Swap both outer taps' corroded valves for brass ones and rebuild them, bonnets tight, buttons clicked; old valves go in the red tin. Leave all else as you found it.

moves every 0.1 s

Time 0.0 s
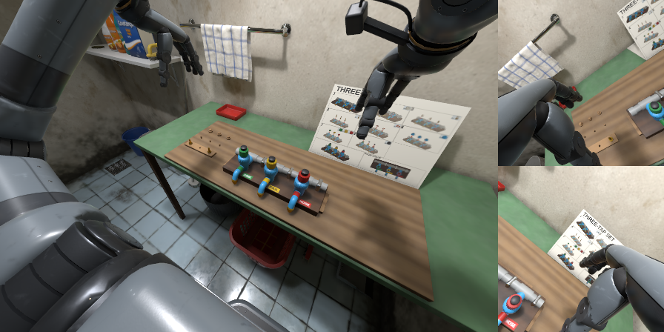C544 R558543328500600500549500587096t517487622i529606624m506607625r482607621e609524249 L456535371500600499452499412096t517513622i529394623m506393625r482393621e395546304

hold
R500498500 L500498500
R500494500e500494500 L500494500e500494500
R500489500e500489500 L500489500e500489500
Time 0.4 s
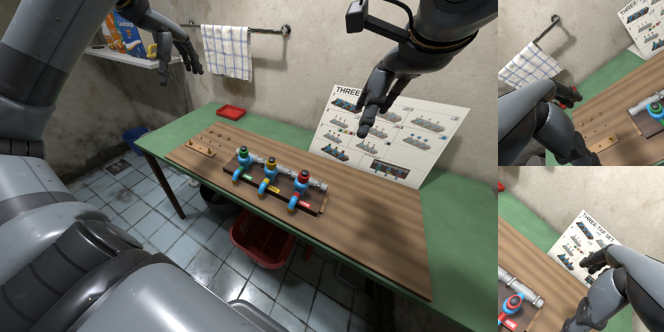C544 R558542328500600500549500587096t517487622i529606624m506607625r482607621e609525249 L456534371500600499452499413096t517513622i529394623m506393625r482393621e395546303

R500484499e500484500 L500484499e500484500
R500479499e500481500 L500479499e500480500
R500474500e499477500 L500474500e501475500
R500477500e499478500 L500476500e500477500
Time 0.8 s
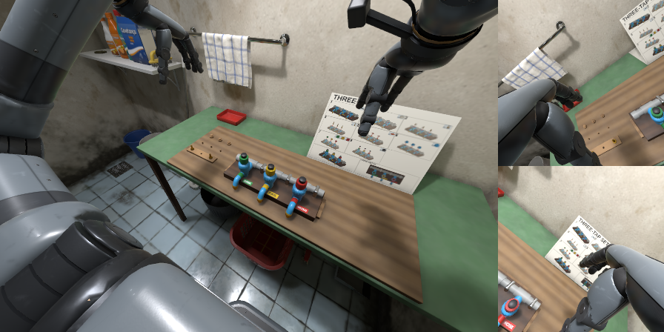C544 R558541328499600500549500587096t517487622i529606624m506607625r482607621e609524249 L456533371500600499452499412096t517513622i529394623m506393625r482393621e395545304

R500479500e500479500 L500478500e500479500
R500479500e500479500 L500480500e500479500
R500478500e500479500 L500480500e500479500
R500479499e500479500 L500479499e500479500
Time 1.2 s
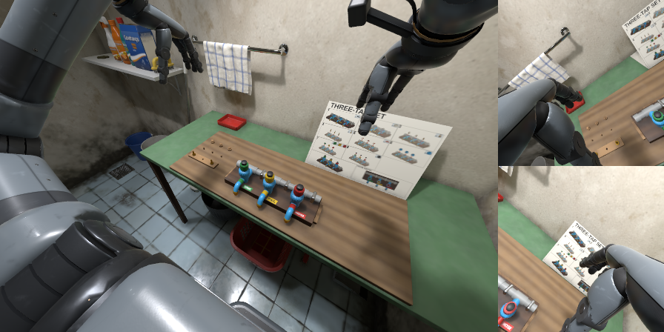C544 R558541328500600500549500587096t517487622i529606624m506607625r482607621e609524249 L456533371500600499452499412096t517513622i529394623m506393625r482393621e395545303

R500479499e500479500 L500478499e500479500
R500480500e500480500 L500480500e500480500
R500481500e500481500 L500481500e500481500
R500482500e500481500 L500482500e500482500
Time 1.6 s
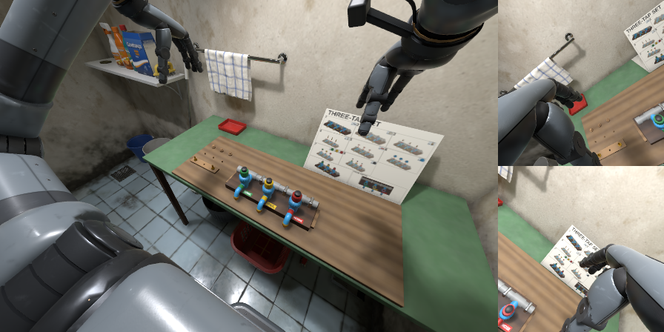C544 R558541328500600500549500587096t517487622i529606624m506607625r482607621e609524249 L456533371500600499452499412096t517513622i529394623m506393625r482393621e395545303

R500481500e500481500 L500481500e500481500
R500481500e500481500 L500481500e500481500
R500481499e500481500 L500481500e500481500
R500481499e500481500 L500481500e500482500
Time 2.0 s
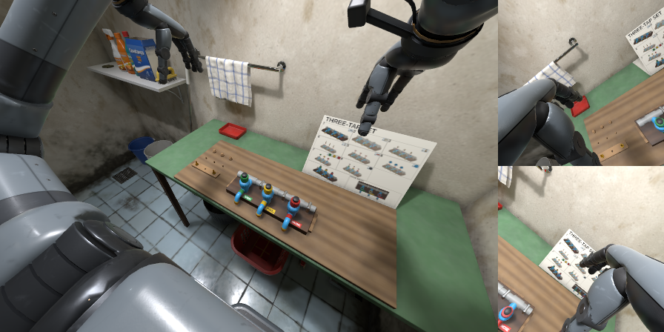C544 R558541328500600500549500587096t517487622i529606624m506607625r482607621e609524249 L456533372500600499452499412096t517513622i529394623m506393625r482393621e395545303

R500480500e500481500 L500481500e500481500
R500481500e500481500 L500481499e500481500
R500481500e500481500 L500481499e500481500
R500481500e500481500 L500481500e500481500
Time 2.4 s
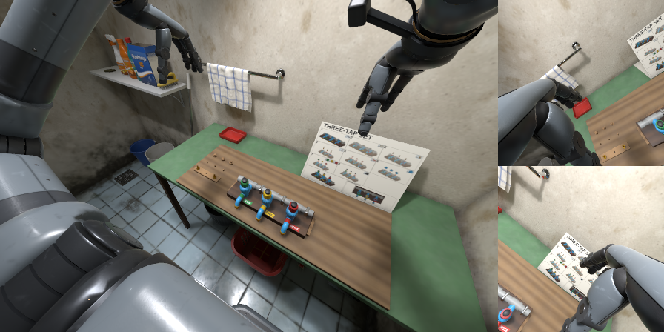C544 R558541328500600500549500587096t517487622i529606624m506607625r482607621e609524249 L456533371500600499452499412096t517513622i529394623m506393625r482393621e395545303

R500484500e501482500 L500483500e500483501
R500489500e502485499 L500488500e499488501
R501494500 L500494500
hold
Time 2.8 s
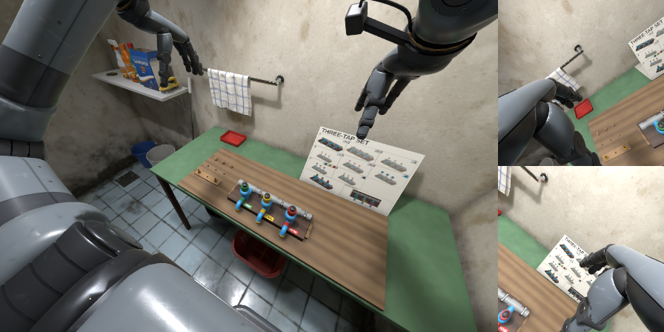C544 R558543328500600500549500587096t517487622i529606623m506607625r482607621e609524249 L456534371500600499452499412096t517513622i529394623m506393625r482393621e395546304

hold
hold
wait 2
R499500499
R498501499500500502500
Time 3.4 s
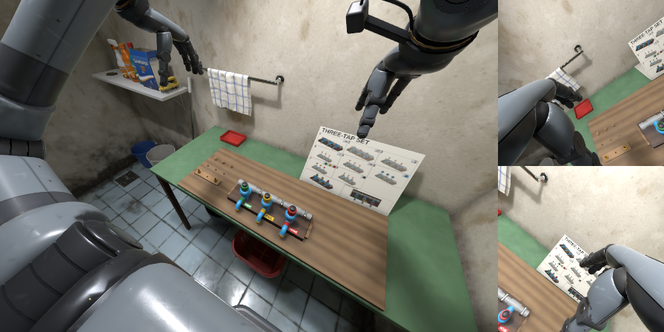C544 R558542328500600500549500587096t517487622i529606624m506607625r482607621e609524249 L456534371500600499452499413096t517513622i529394623m506393625r482393621e395545304

R496503499499500505500
R493505499499500509500
R490506498498501513500
R487507496497501517500
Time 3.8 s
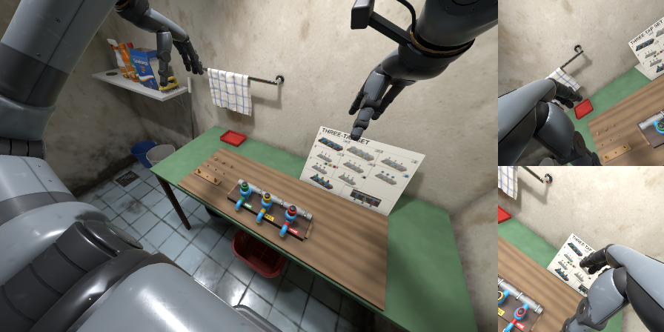C544 R555544327487599498549508587096t517487622i529606623m506607625r482607621e610527249 L456534371500600499452499413096t517513622i529394623m506393625r482393621e395545304

R484508495497501520500e507513497
R481508494496502523500e508516496
R478507492494503526500e507519497
R473506490491503529500e507521497
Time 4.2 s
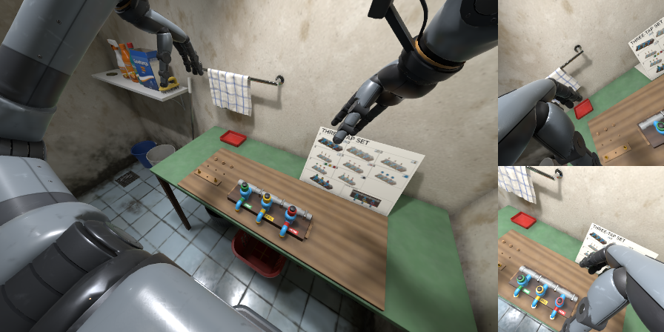C544 R545548324455589493545530584096t517487622i529606623m506607625r482607621e613534248 L456534371500600499452499412096t517513622i529394623m506393625r482393621e395546304

R470504488488504532500e506523498
R467502485485505534500e505527499
R465499483481506535500e504527499
R464495482477506537500e503529499
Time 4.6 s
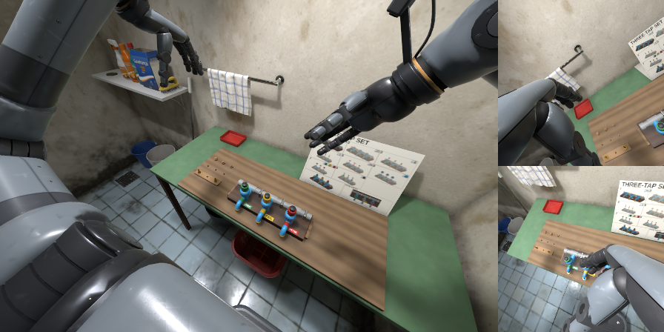C544 R530547317417554483528565570096t517487622i529606623m506607625r482607621e615545247 L456535371500600499452499413096t517513622i529394623m506393625r482393621e395546304

R466490482473507538500e502530498
R471485483467508539500e500531499
R477481486462508539500e500534496
R484478491457507539500e498536496
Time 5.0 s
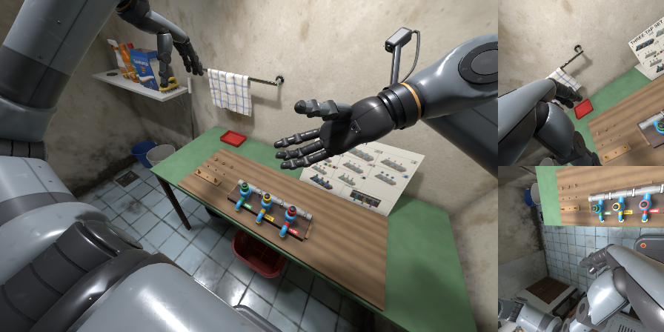C544 R516539311402491484486594530096t517487622i529606623m506607625r482607621e616558246 L456535371500600499452499412096t517513622i529394623m506393625r482393621e395546304

R493477499452506539500e497535495
R502478507447505539500e496536492
R510482516443504540500e494538490
R518490526439502540500e493539487
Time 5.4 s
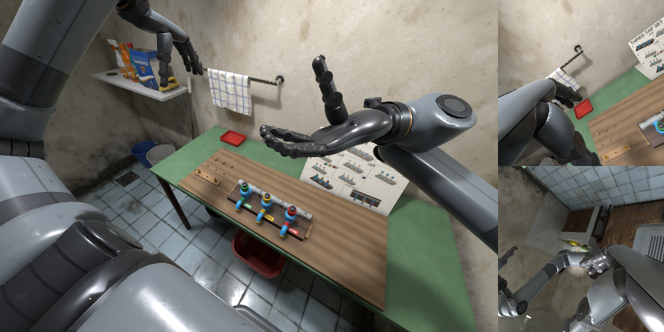C544 R517527315424439522435568466096t517487622i529606623m506607625r482607621e614573243 L456535371500600499452499413096t517513622i529394623m506393625r482393621e395546304

R524502537434501541500e490541486
R528516546431502540500e489540484
R528528548435504535500
R526535544443507529500
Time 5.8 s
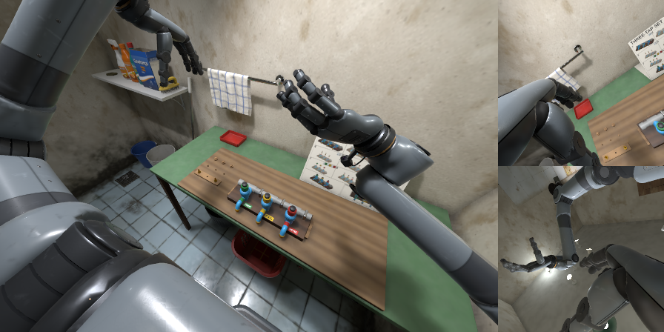C544 R528531332456452576419484444096t517487622i529606623m506607625r482607621e610588237 L456534371500600499452499413096t517513622i529394623m506393625r482393621e395545304

R525537537451509523500
R524537530457511518500
R526538524461514514500
R528539517464515513500
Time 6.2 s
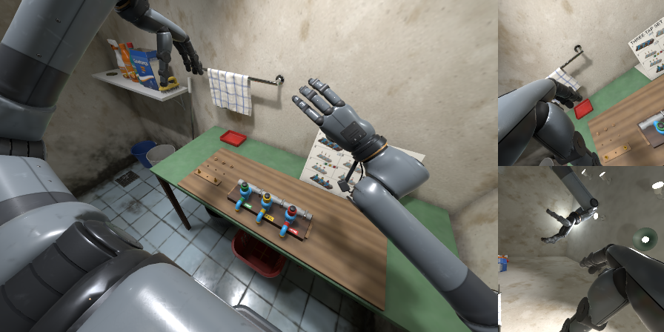C544 R541552349480512597430429494096t517487622i529606623m506607625r482607621e607596233 L456534371500600499452499413096t517513622i529394623m506393625r482393621e395545304

R529539511467516512500e492513491
R530540505468517512500
R531540499469518512500
R531540493471518512500
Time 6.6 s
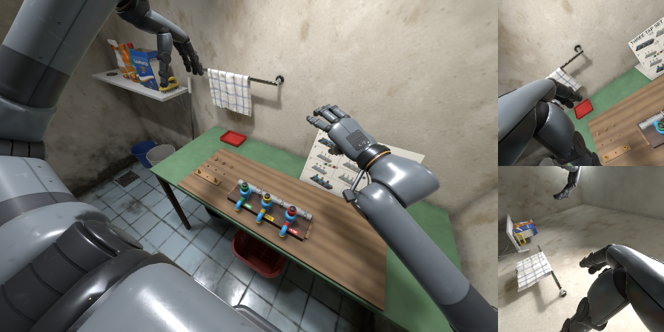C544 R555571351496554584449427545096t517487622i529606623m506607625r482607621e604601229 L456535371500600499452499412096t517513622i529394623m506393625r482393621e395546304

R530539488473519512500
R530537484474520511500
R528535481476520510500
R527533478478520509500
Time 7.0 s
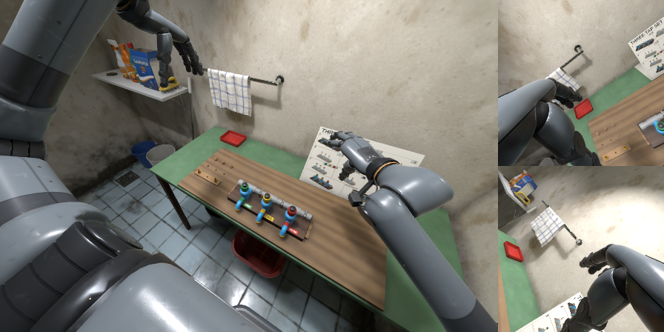C544 R568588344504582557479445581096t517487622i529606623m506607625r482607621e602605224 L456535371500600499452499413096t517513622i529394623m506393625r482393621e395546304

R525530475480520509500e494508493
R524526473481519508500e494508493
R521524472482519507500e495506494
R519520473484518506500e496505494
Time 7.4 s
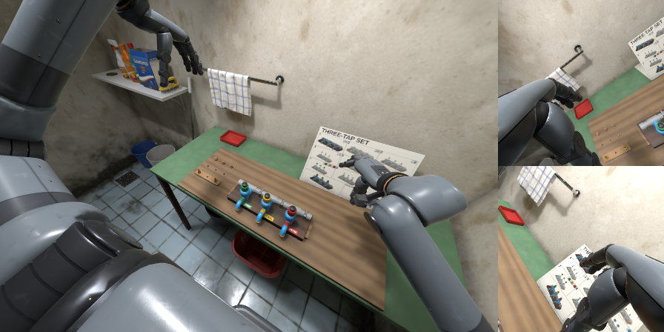C544 R578601331505595530511469595096t517487622i529606623m506607625r482607621e599608221 L456534371500600499452499413096t517513622i529394623m506393625r482393621e395546304

R517518474486517505500e496505495
R514515475488515504500e496504495
R512512477489513503500e497503496
R510510479491512503500
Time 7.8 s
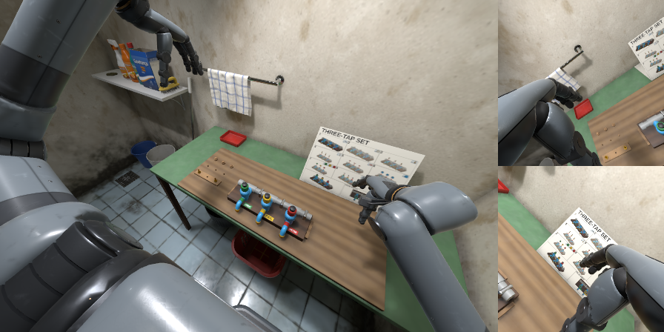C544 R585608319502599511534488593096t517487622i529606623m506607625r482607621e597610218 L456534371500600499452499413096t517513622i529394623m506393625r482393621e395546304

R508508482492510502500
R507506485493508501500
R505504489495506501500
R503503493497505501500
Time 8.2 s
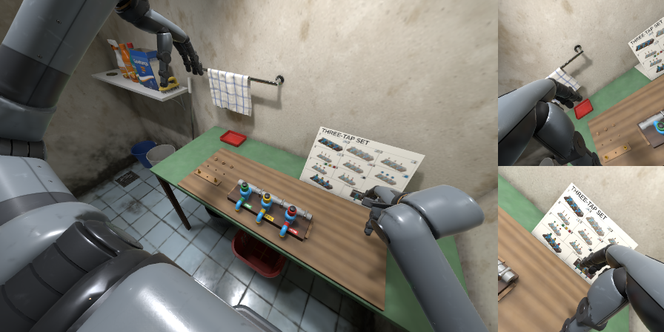C544 R588611312500600502547498588096t517487622i529606623m506607625r482607621e596611216 L456535371500600499452499413096t517513622i529394623m506393625r482393621e395546304

R502502496
hold
R500500499499500500500
hold
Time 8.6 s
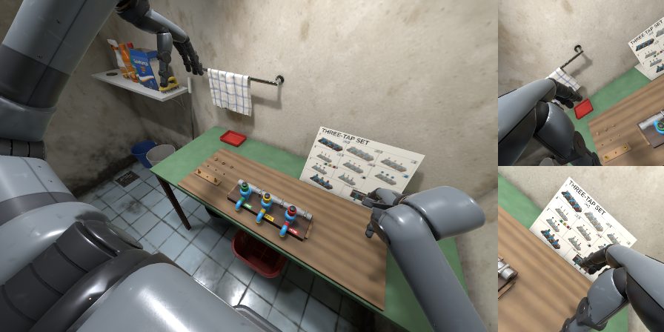C544 R588611311500600500549500587096t517487622i529606623m506607625r482607621e596611216 L456535371500600499452499413096t517513622i529394623m506393625r482393621e395546304

hold
hold
Rr500498500
Rr502475501
Rr505445485
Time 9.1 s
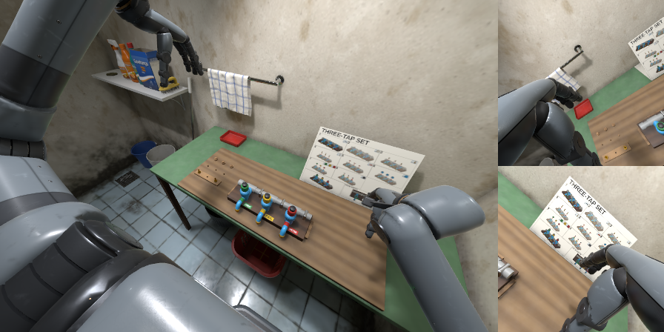C544 R588611311500600500549500587096t517487622i529606623m506607625r483591622e596611216 L456535371500600499452499413096t517513622i529394623m506393625r482393621e395546304

Rr504441460
Rr502461447
Rr501486465
hold
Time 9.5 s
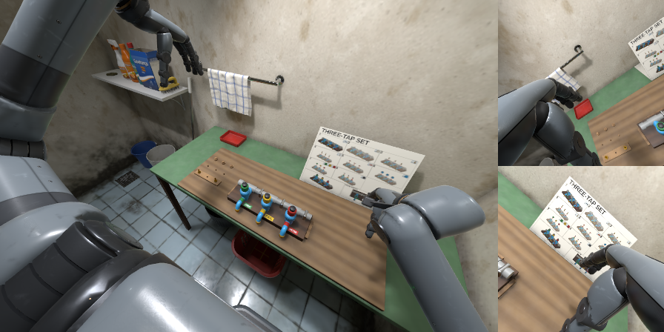C544 R588611311500600500549500587096t517487622i529606623m506607625r487540571e596611216 L456535371500600499452499413096t517513622i529394623m506393625r482393621e395546304

Rr500500495
Rr500501496
Lm500508500r500502501
Lm500530495r502525501
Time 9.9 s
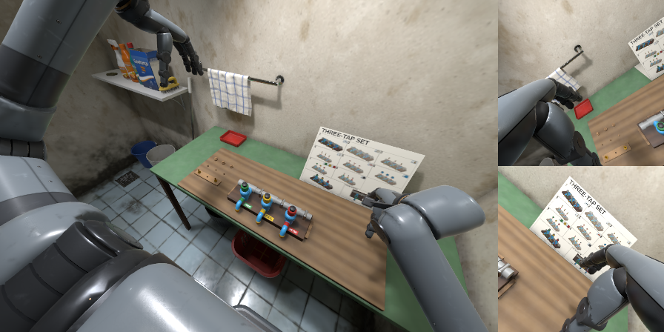C544 R588611311500600500549500587096t517487622i529606623m506607625r487540567e596611216 L456535371500600499452499413096t517513622i529394623m506398625r482395622e395546304

Li500501500m500553475r505554485
Lm500552455r504559459
Lm500531458r502539447
Lm500510475
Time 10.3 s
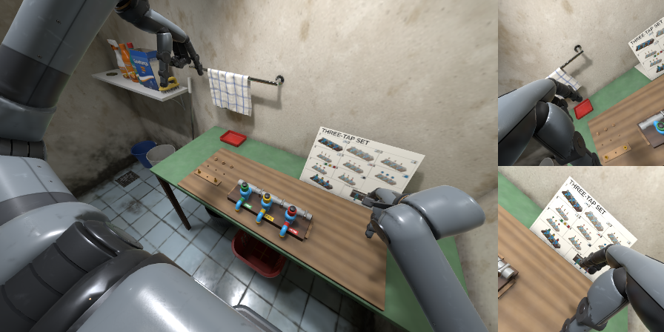C544 R588611311500600500549500587096t517487622i529606623m506607625r487540567e596611216 L456534371500600499452499412071t517513622i529395624m506456580r487459576e395546304

hold
Lr500500495
Lm500500499
B500500505
B500500513
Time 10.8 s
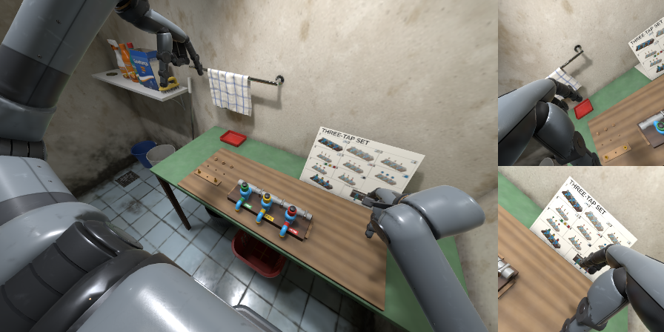C544 R588611311500600500549500587096t517487622i529606623m506607625r487540567e596611216 L456535371500600499452499413071t517513622i529395624m506456575r487460567e395546304

B500500523
R499499501 B500500532
L498500500 B500500540
R498500501 B500500547
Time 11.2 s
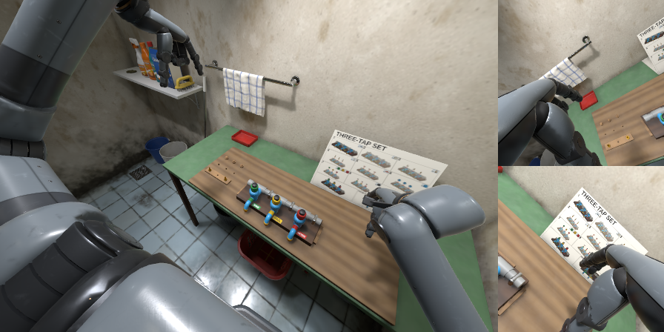C544 R588611311500600500549500587096t517487622i529606623m506607625r487540567e596611217 L456534371500600499452499413071t517513622i529395624m506456575r487460567e395546304

L499500499 B500500554
L499500499 B500500560
B500500566
B500500571
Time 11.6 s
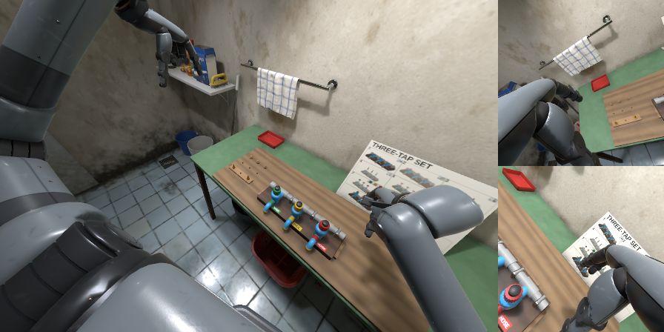C544 R588611312500600500549500587096t517487622i529606623m506607625r487540567e596611217 L456535371500600499452499412071t517513622i529395624m506456575r487460567e395546304

B500500575
L499500499 B500500578
B500500581
B500500583
